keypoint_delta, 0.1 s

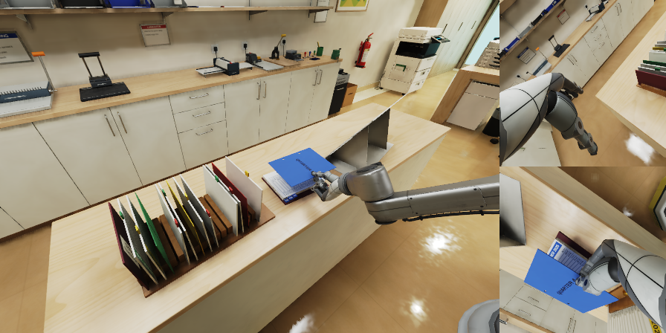R 230 484 564, -48 11 87, 5 99 -10, 0, tips 18 45 133, 18 56 135, 7 48 68, -11 46 60. L -574 208 158, 0 100 0, 25 0 -97, 104, tips 9 10 133, 25 -112 135, 6 -113 135, -11 -113 131. Base. Head -14 38. Camera 587, 0 62 79, 100 0 0

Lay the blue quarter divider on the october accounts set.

R501505500499495500499504499t504537478i509460474m500500500r500500500 L500500500 B500500500
